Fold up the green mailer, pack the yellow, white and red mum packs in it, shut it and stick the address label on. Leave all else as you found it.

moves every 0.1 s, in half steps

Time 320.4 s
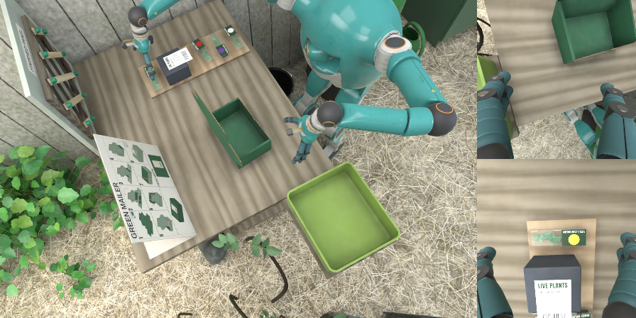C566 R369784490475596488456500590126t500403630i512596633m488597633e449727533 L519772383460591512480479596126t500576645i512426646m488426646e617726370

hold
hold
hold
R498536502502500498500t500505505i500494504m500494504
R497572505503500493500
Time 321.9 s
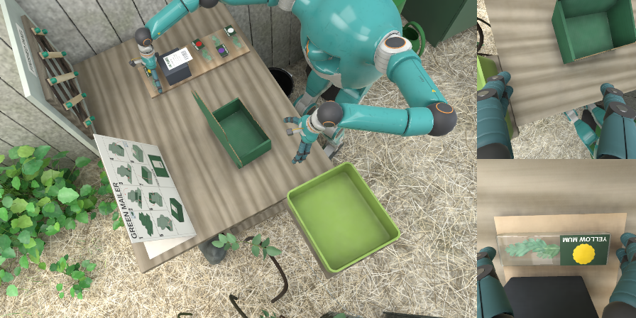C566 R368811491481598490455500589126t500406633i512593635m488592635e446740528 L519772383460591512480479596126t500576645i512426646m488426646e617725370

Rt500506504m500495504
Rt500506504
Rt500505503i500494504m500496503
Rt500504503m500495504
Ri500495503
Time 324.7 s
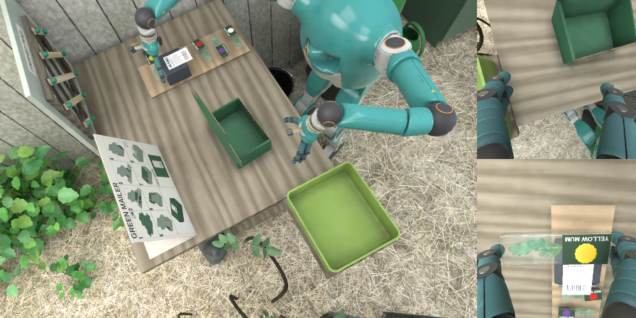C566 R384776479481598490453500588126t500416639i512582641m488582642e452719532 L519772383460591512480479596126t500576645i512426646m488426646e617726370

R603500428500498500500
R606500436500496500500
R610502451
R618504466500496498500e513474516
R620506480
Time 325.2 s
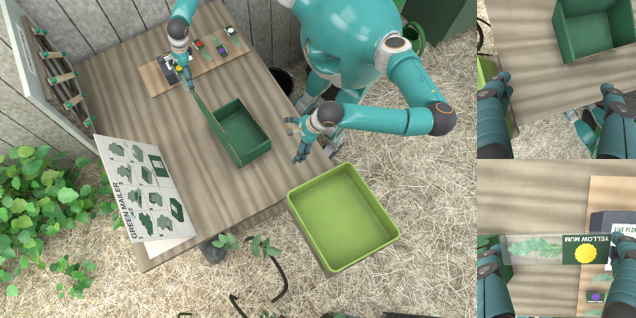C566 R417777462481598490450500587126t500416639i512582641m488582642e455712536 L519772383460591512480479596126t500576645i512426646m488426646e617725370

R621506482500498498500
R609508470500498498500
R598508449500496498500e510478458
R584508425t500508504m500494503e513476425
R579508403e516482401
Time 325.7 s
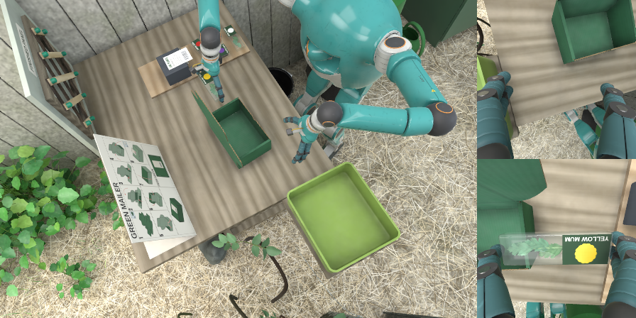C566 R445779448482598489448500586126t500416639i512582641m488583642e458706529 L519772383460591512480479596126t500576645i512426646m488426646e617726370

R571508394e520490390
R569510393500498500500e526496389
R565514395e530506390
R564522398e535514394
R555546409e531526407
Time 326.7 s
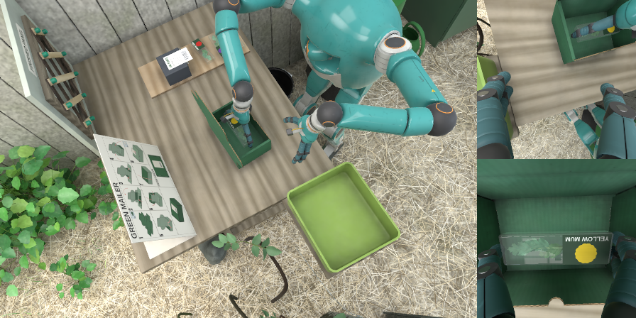C566 R467802412482598489448500585126t500416640i512582641m488583642e468716486 L519772383460591512480479596126t500576645i512426646m488426646e617725370

R498560502
R500548502
R500532502
R500518500t500506503i500497502m500495502
R500508500t500502501i500499501m500498501
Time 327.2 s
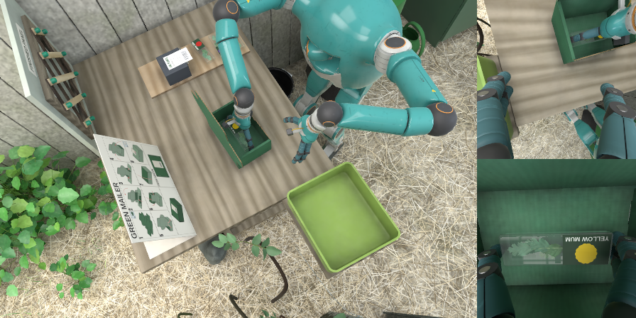C566 R467813412482598489447500585126t500416639i512583641m488583641e467722483 L519772383460591512480479596126t500576645i512426646m488426646e617725370

Rt500499500i500501500m500501500
R498504500502500500500t500498499i500502499m500502499
Rt500497498i500503498m500503498
R500502502t500496497i500504496m500504497
Rt500494495i500505495m500507494
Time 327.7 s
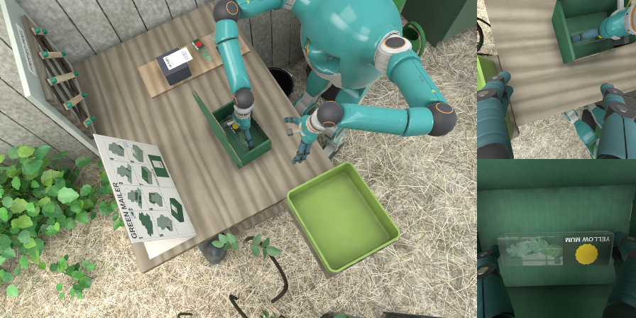C566 R467814412482598489447500585126t500411637i512586639m488587639e467722483 L519772383460591512480479596126t500576645i512426646m488426646e617726370

R500500500t500496497i500504497
Ri500503498m500503497
Ri500502499
R500494500
R500464500m500499501
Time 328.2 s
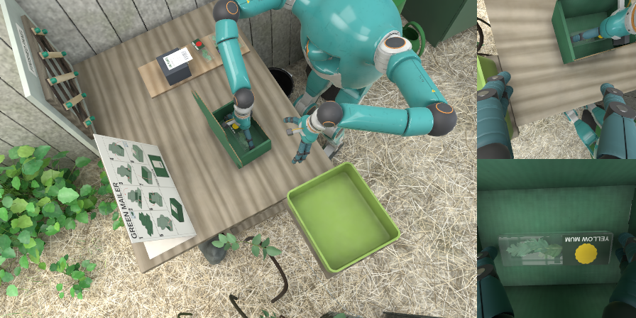C566 R467812412482598489447500585126t500408634i512590636m488591635e467722483 L519772383460591512480479596126t500576645i512426646m488426646e617725370

R500432500e506462515
R500418500e507456521
R500418500e507460521
R500420500e507466519
R498420498e510466515
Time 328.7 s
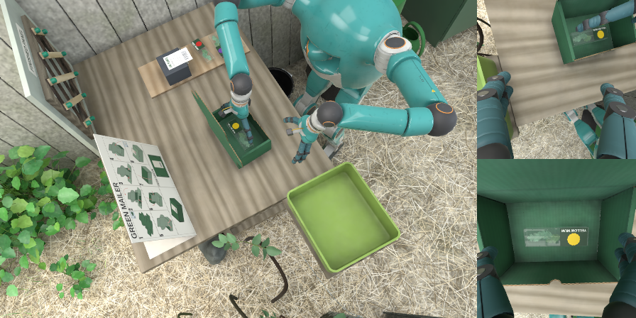C566 R467790412482598489447500585126t500408634i512590636m488591636e469712488 L519772383460591512480479596126t500576645i512426646m488426646e617726370

R500454500
hold
R500500500
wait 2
Rt500502502i500498502m500498502
Rt500508506i500493506m500492506
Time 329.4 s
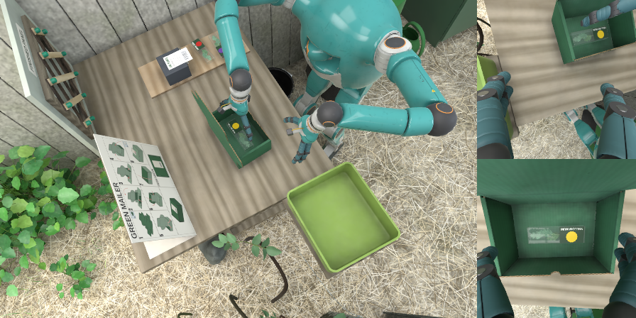C566 R467786412482598489447500585126t500409635i512590636m488590637e470709489 L519772383460591512480479596126t500576645i512426646m488426646e617726370

Rt500513509i500487509m500487509
Rt500514509i500485509m500485509
Rt500511506
hold
hold
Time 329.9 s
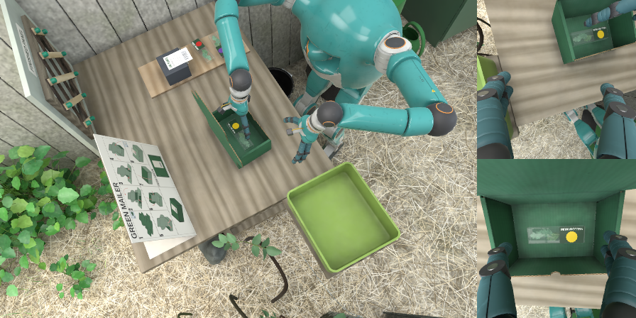C566 R467786412482598489447500585126t500425645i512575646m488575646e470709489 L519772383460591512480479596126t500576645i512426646m488426646e617726370

Ri500499501
hold
B500501499
R500500498500498500500 B501503497
R502500498500496500500 B501505494
R504500497500496500500 B502507492
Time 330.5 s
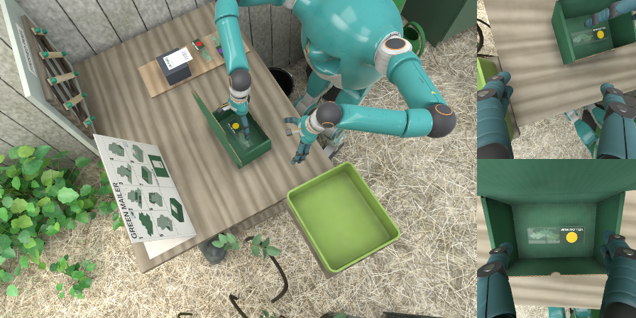C566 R467786412482598489447500585126t500425645i512574647m488574646e470709489 L518772383460591512482479596126t500576645i512426646m488426646e616726369

R504500499500496500500 B502509490
R504500499500496500500 B502510488
R506500499500494500500 B503512486
R506500499500494500500 B503513485
R506500497500494500500 B503514484
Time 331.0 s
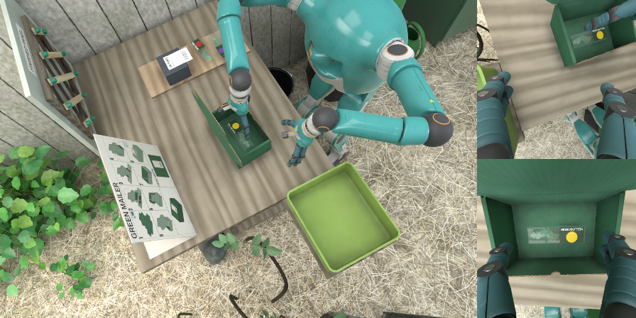C566 R467786412482598489447500585126t500425645i512574647m488574646e473709490 L515772380461591514486479597126t500576645i512426646m488426646e613726362

R506500497500494500500 B504514484
R506500499500492500500 B504515483
R506502499500492500500 B504515482
R506500499500494500500 B503515482
R506498499500494500500 B503515483
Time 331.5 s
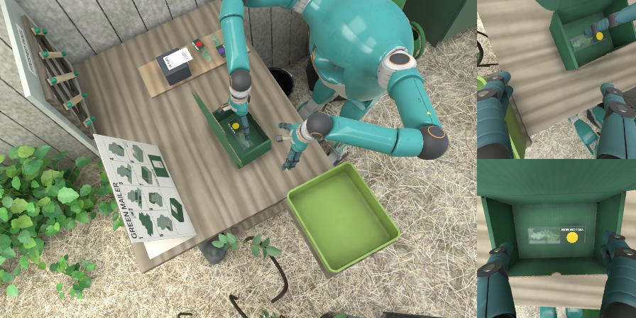C566 R467786412482598489447500585126t500425645i512574647m488574646e476709490 L511772378462591517493479597126t500576645i512426646m488426646e607726353

R506500499500492500500 B503514484
R506502499500494500500 B504513485
R504502499500494500500 B503512486
R502500500500494500500 B503511487
R504498501 B502510489
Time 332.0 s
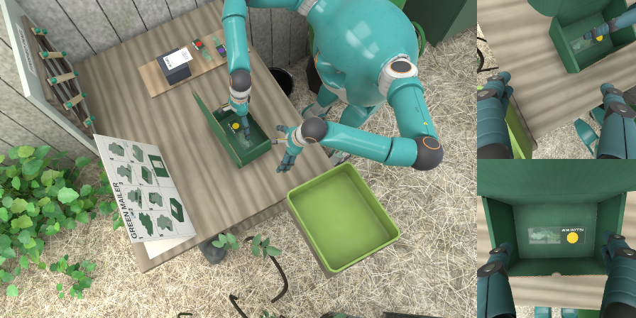C566 R467786412482598489447500585126t500425645i512574647m488574646e479709490 L508772375463591519498479598126t500576645i512426646m488426646e602726345

R504500501500498500500 B502508491
R502500500500496500500 B501506493
R500500500 B501504495
hold
hold
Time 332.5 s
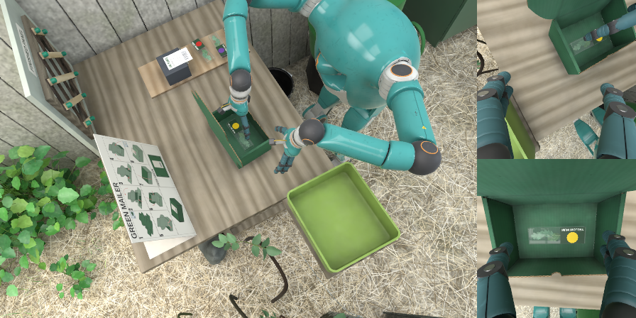C566 R467786412482598489447500585126t500425645i512574647m488574646e480709490 L507772375463591520500479598126t500576645i512426646m488426646e600726342

hold
R474478546502482498500t500505500i500496500m500495500
R451458592503464495500t500513500i500488500m500487500
R436462617503458495500
R435482621505458495500t500510500i500489500m500489500e479510616
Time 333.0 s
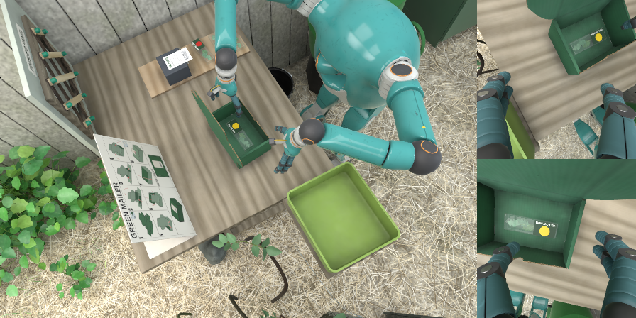C566 R456780432487598487427500569108t500437645i512563647m488562647e475709508 L507772375463591520500479598126t500576645i512426646m488426646e600726342

R447492619505458495500t500507500i500489500m500489500e490510613
R461494621505458495500t500505500i500489500m500488500
R482498626506458497500t500505500i500489500m500488500
R499504632506456499500t500505500i500489500m500488500
R512504634508456499500t500507500i500489500m500488500
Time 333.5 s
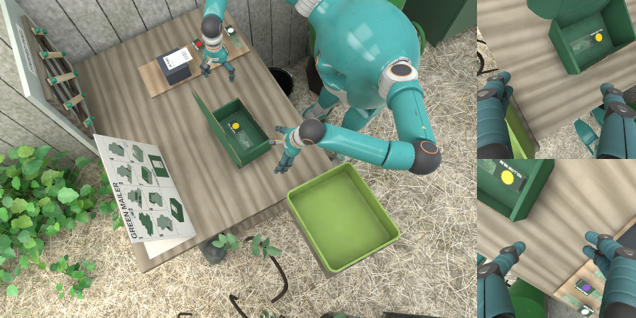C566 R451780466494599488406499534084t500445646i512548647m488546647e475714540 L507772375463591520500479598126t500576645i512426646m488426646e600726342

R518506633508458499500t500508500i500490500m500495500
R521506630508458499500t500509500i500496500m500495500e546526608
R522506632508458499500t500509500i500496500
R520506633508458499500t500509500
R520508635508458499500t500499500i500496500m500497500
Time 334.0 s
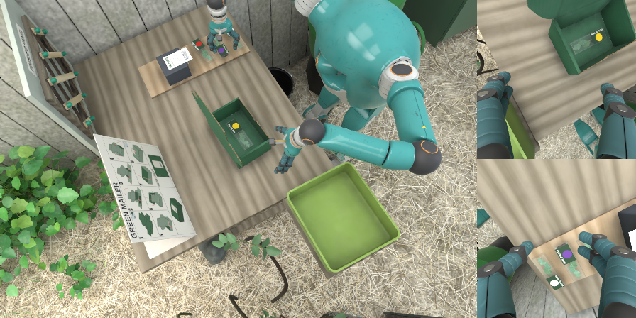C566 R456782503498600494400498495065t500458646i512540647m488540647e488723570 L507772375463591520500479598126t500576645i512426646m488426646e600725342

R520506635508458499500t500502500i500499500m500499500
R521506630508458499500t500502500i500498500m500498500e578556575
R522506632508456499500t500507499i500497499m500496499
R520508622506460499500t500501500i500499500m500499500
R511504575506476499500t500501500i500501500m500501500
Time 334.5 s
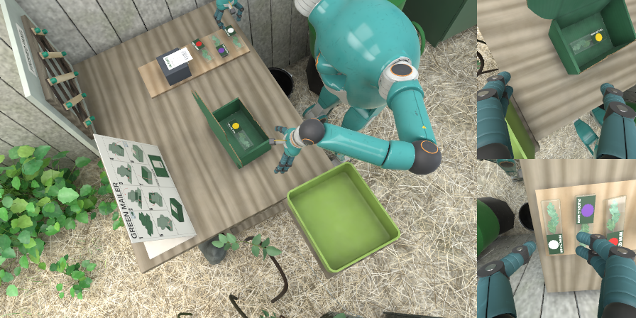C566 R462784538500600499409499459059t500460645i512537647m488537646e511738591 L507772375463591520500479598126t500576645i512426646m488426646e600725342

R504502526
R498500500502498500500
hold
hold
R500536500500498500500
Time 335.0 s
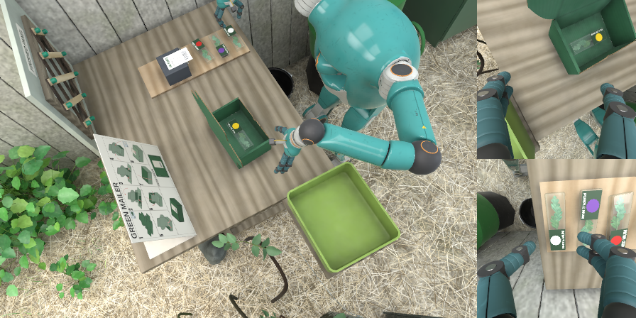C566 R462785539500600500410500457061t500460646i512538647m488538647e513739592 L507772375463591520500479598126t500576645i512426646m488426646e600725342

R500572500e509510505
R502584502500496500500e509510505
R502578502e507504503
R502566502498498500500e502498500
R502554500500498500500e500500502
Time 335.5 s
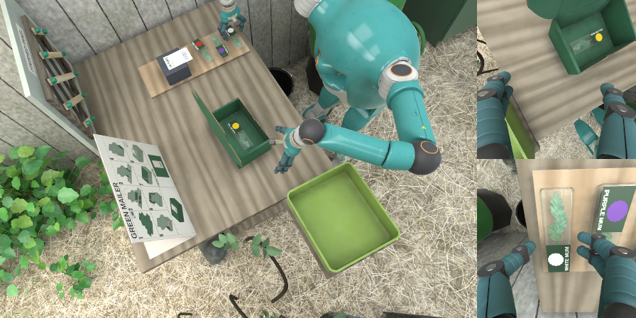C566 R463805539500600500411500455061t500460646i512538647m488538647e514740592 L507772375463591520500479598126t500576645i512426646m488426646e600726342

R500540500
R500530500
R500516500
hold
hold
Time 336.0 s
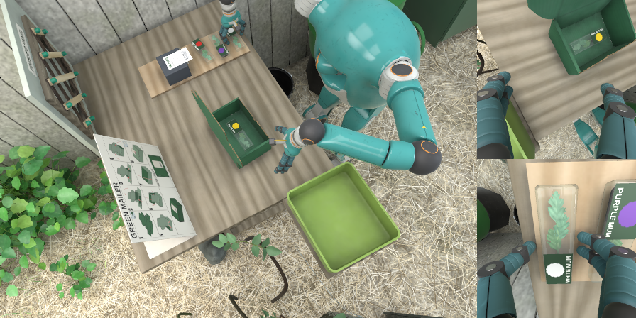C566 R463810539500600500411500454061t500460646i512538647m488538647e513740592 L507772375463591520500479598126t500576645i512426646m488426646e600725342

R500502500t500504500i500496500m500496500
Rt500505500i500495500m500495500
Rt500505500m500495500
Rt500505500i500495500m500495500
Rt500505500i500495500m500495500
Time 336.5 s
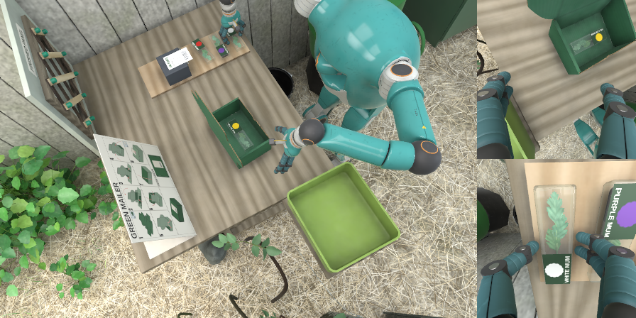C566 R462810539499600500411499454052t500466646i512536647m488535647e513740592 L507772375463591520500479598126t500576645i512426646m488426646e600725342

Rt500505500i500495500m500495500
Rt500505500i500495500m500495500
Rt500505500i500495500m500495500
R502502502500500498500t500505500i500495500m500495500
Rt500501500i500495500m500499500
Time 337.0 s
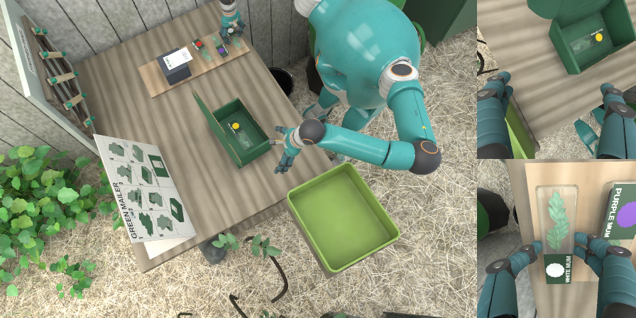C566 R462810539499600500411499454044t500471646i512532647m488532647e514740592 L507772375463591520500479598126t500576645i512426646m488426646e600725342

Rt500502500i500499500
Rt500505498i500497499m500496499
Rt500509498i500495499m500493499
Rt500510497i500493498m500492498
R502500502i500493499
R502488502i500492499m500491499
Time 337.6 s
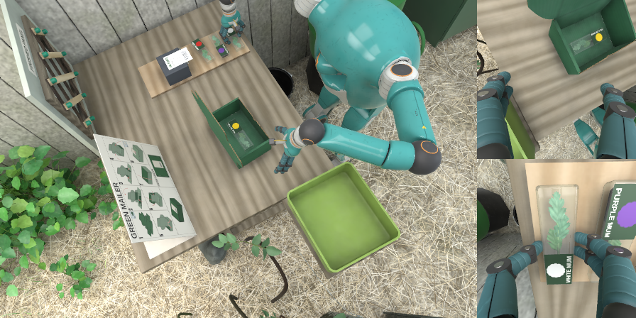C566 R463810539500600500411499454042t500473645i512532646m488531646e514740592 L507772375463591520500479598126t500576645i512426646m488426646e600725342

R500472502
R500458500m500492499
R500448500e502504500
R500438500e500506500
R500436500e498502498
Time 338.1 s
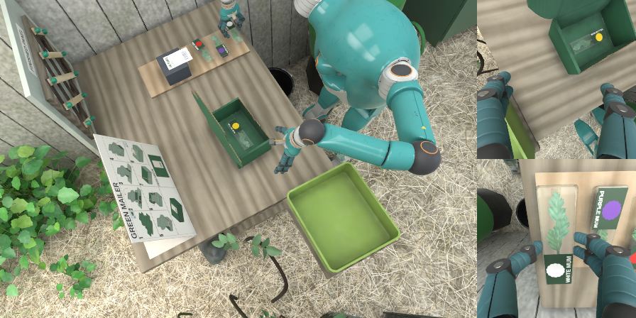C566 R463799539500600500411500454042t500473645i512532647m488531647e515741593 L507772375463591520500479598126t500576645i512426646m488426646e600726342

R500458500e495496497
R500488500e496502499
Re498498498
hold
hold
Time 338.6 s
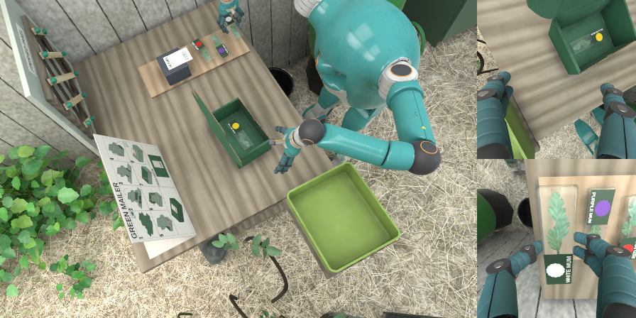C566 R463793539500600500411500454042t500473645i512532647m488531647e514740592 L507772375463591520500479598126t500576645i512426646m488426646e600726342

R495456468500498500500
R489418437
R485428413502498500500
R483458397502496500500
R481482386
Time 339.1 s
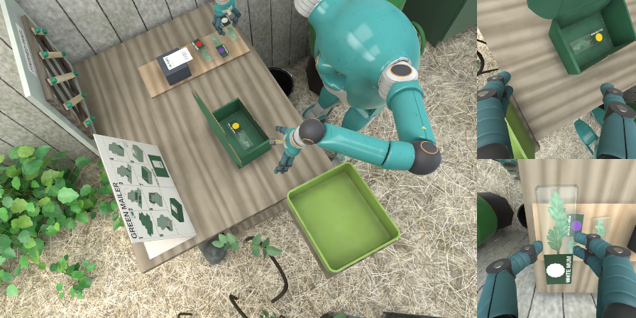C566 R460779522500600500412500452042t500473645i512532647m488531647e500731583 L507772375463591520500479598126t500576645i512426646m488426646e600726342

R480496378498498500500
R479500374498498500500e428446408
R480500376500496500500e437448400
R480500376e443454391
R480502376498498500500
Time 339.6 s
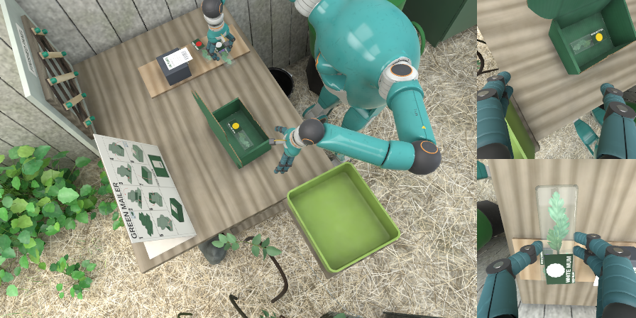C566 R454779487501600501413501450042t500473645i512532647m488531647e481717556 L507772375463591520500479598126t500576645i512426646m488426646e600726342

R480500376498498500500
R481502373498496500500
R486502377e475490382
R492502378e485492383
R507502382500498502500e493498388
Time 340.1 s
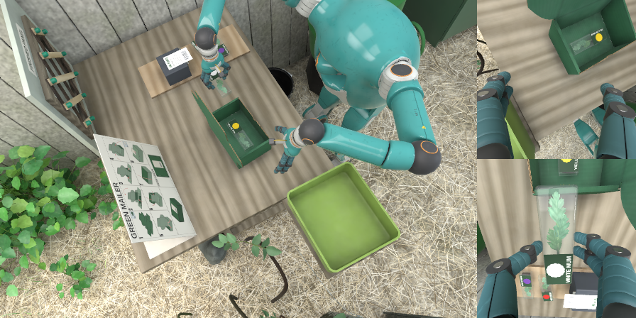C566 R450779453501600500414501448042t500473645i512532647m488531647e472713523 L507772375463591520500479598126t500576645i512426646m488426646e600725342

R525504383e500504393
R544506386e509502400
R553510393e517502407
R555526397498498500500e518512406
R548544404e519524410
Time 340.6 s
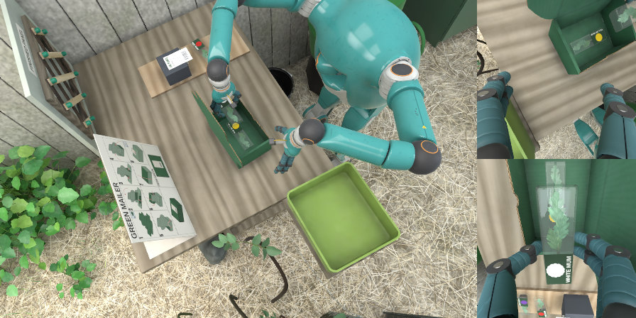C566 R461782422500600500415500447042t500473645i512532647m488531647e475715494 L507772375463591520500479598126t500576645i512426646m488426646e600725342

R534560428
R520568457
R510574482
R503572495
R500558500
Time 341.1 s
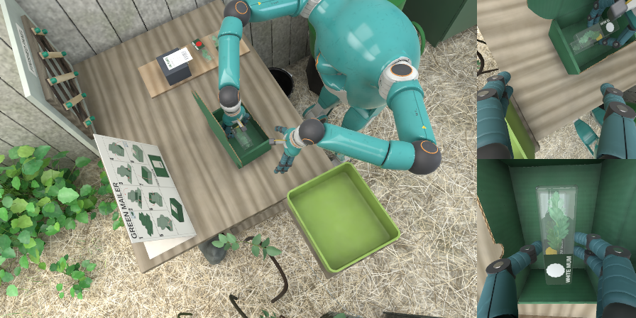C566 R466800411500600500415500447042t500473645i512532647m488531647e476725482 L507772375463591520500479598126t500576645i512426646m488426646e600725342

R502546500
R500530500
R500518500t500506499i500495499m500494499
R500508500t500502500i500498500m500498500
Rt500499500i500501500m500501500
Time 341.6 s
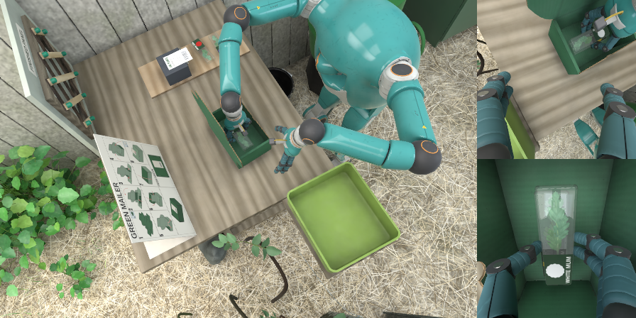C566 R466807411500600500415499447042t500472646i512531647m488531647e475728482 L507772375463591520500479598126t500576645i512426646m488426646e600725342

Rt500498500i500503500m500503500
Rt500497500i500504500m500504500
Rt500496500i500505500m500505500
Rt500490500i500505500m500505500
Rt500488500i500502500m500502500
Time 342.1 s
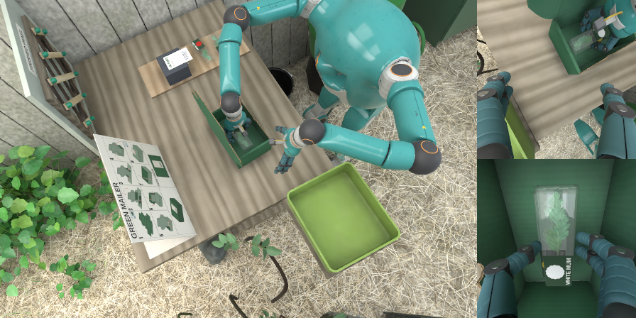C566 R466808411500600500415500447050t500469645i512537647m488536647e475729482 L507772375463591520500479598126t500576645i512426646m488426646e600725342

Rt500488500m500501500
Rt500491500
hold
hold
Rt500499501
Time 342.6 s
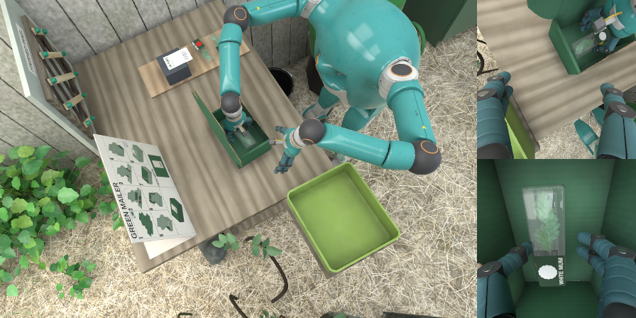C566 R466808411500600500415500447062t500458645i512537647m488537647e475729482 L507772375463591520500479598126t500576645i512426646m488426646e600725342

Rt500500501
Rt500501501
R498492502t500501501
R498444500t500502500e507468505
R496394503500504500500t500501500i500501500m500502500e512442514
R491384520500518500500e510438529
